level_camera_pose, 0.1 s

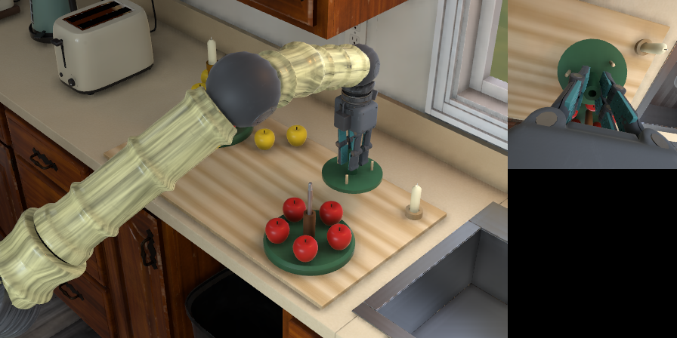R 197 1049 1480, 1 100 1, 63 0 -78, 20. Camera 2112, -1 59 81, 100 2 0
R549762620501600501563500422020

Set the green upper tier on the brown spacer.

R544751614500600500568500427000
